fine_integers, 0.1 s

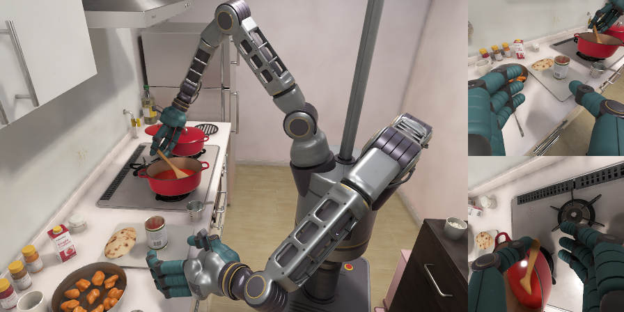R 63 -885 1016, 45 -35 -82, -89 -19 -41, 60, tips 0 -45 232, 37 43 235, 0 43 234, -37 43 235. L 660 -452 1046, -38 -86 -33, -92 40 0, 105, tips 0 68 232, 37 -65 234, 0 -65 234, -37 -65 235. Camera 1234 -70 1763, -82 -29 -49, -33 94 0
6319,-88483,101648,-22050,19788,-9269,5980,0,-4527,23200,3685,4263,23483,0,4283,23449,-3685,4264,23488,65974,-45174,104646,10921,-16652,7712,10485,0,6836,23189,3685,-6483,23442,0,-6479,23447,-3685,-6492,23470

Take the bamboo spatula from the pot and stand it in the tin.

6473,-88440,101765,-21937,19287,-9138,5970,0,-4543,23179,3685,4273,23476,0,4293,23442,-3685,4275,23480,65986,-45161,104644,10921,-16651,7711,10487,0,6785,23186,3685,-6541,23443,0,-6518,23450,-3685,-6509,23471
